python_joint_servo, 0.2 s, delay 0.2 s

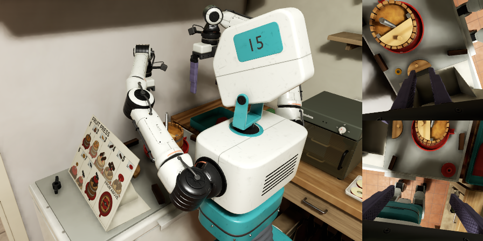R joints 156 22 -115 81 148 -106 53, 353 -119 475, 0 0 -100, 0 -100 0, 128. L joints 114 -3 -93 36 -72 107 -64, 559 31 323, -1 0 -100, -97 26 1, 30. Torso joints 395. Base. Camera -334 629 861, 65 -59 -47, -66 -75 4
right.servo_j([2.730, 0.386, -2.006, 1.418, 2.585, -1.845, 0.933])
right.gripper.move(0.128)
left.servo_j([1.981, -0.053, -1.627, 0.630, -1.254, 1.860, -1.114])
left.gripper.move(0.030)
torso.move(0.395)
base.move(0.000, 0.000, 0.000)

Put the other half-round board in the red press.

right.servo_j([2.729, 0.383, -2.005, 1.416, 2.586, -1.845, 0.934])
left.servo_j([1.982, -0.040, -1.626, 0.651, -1.253, 1.857, -1.106])
base.move(0.000, 0.000, 0.122)
